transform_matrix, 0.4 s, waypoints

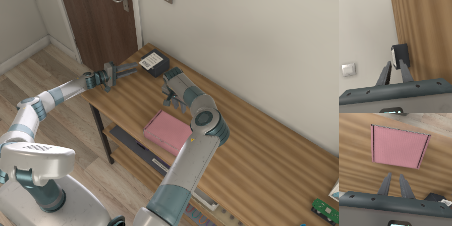R 735 59 149, 20 0 -98, -1 100 0, 30. L 861 437 82, 90 -39 -17, -17 4 -98, 30. Base. Camera -23 -432 1362, 47 34 -81, 58 -82 -1
right matrix: -0.981 -0.006 0.196 0.735 -0.006 1.000 0.001 0.059 -0.196 0.000 -0.981 0.149; gripper: 0.030
left matrix: -0.391 -0.171 0.904 0.861 -0.920 0.041 -0.390 0.437 0.030 -0.984 -0.173 0.082; gripper: 0.030
base: 0.000 0.000 0.000

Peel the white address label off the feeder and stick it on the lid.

right matrix: -0.981 -0.006 0.196 0.736 -0.006 1.000 0.001 0.058 -0.196 0.000 -0.981 0.148
left matrix: -0.390 -0.172 0.905 0.903 -0.920 0.041 -0.389 0.415 0.030 -0.984 -0.174 0.075
